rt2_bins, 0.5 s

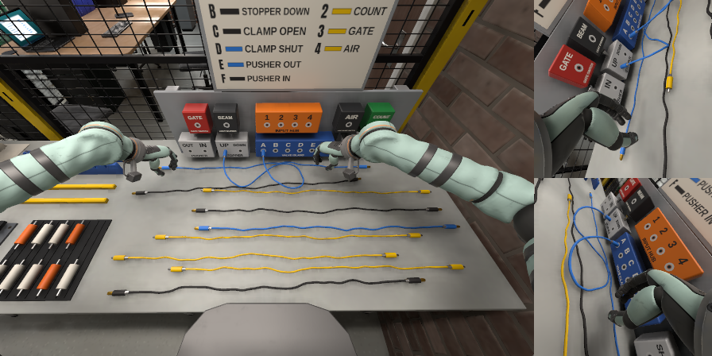R 554 -177 89, 14 -3 -99, 74 67 8, 22, tips 13 22 104, 20 57 106, 6 56 105. L 533 308 88, 6 13 -99, -81 59 3, 22, tips 13 -22 104, 20 -56 105, 5 -57 105. Base. Head 0 45. Camera 134 0 552, 62 0 -79, 0 -100 0

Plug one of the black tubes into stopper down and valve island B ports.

0 131 74 125 130 139 62 185 128 128 128 128 128 128 128 128 128 117 175 126 117 130 196 184 128 128 128 128 128 128 128 128 128 128 128 128 128 128
